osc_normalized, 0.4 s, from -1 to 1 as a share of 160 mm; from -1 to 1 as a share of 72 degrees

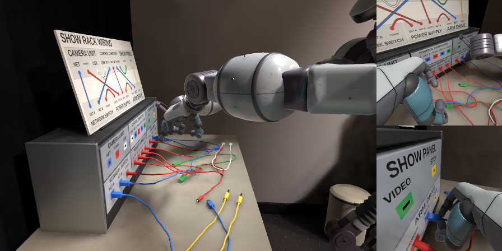R 945 -236 875, 49 0 -87, 0 -100 0, 0, tips 20 44 133, 27 72 136, 9 56 79. L 780 117 1010, -16 -44 -88, -94 35 -1, 21, tips 24 -30 133, 25 -87 135, 9 -55 93. Base. Camera 697 961 1275, 8 -96 -26, -100 -8 -1

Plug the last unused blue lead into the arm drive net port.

[-0.047, 0.001, -0.005, 0.000, 0.000, 0.000, 1.00, 0.000, 0.000, 0.000, 0.000, 0.000, 0.000, 0.000, 0.000, 0.000, 0.000, 0.000, 0.000, 0.000, 0.000, 0.000, 0.64, 0.000, 0.000, 0.000, 0.000, 0.000, 0.000, 0.000, 0.000, 0.000, 0.002, 0.000, 0.001]
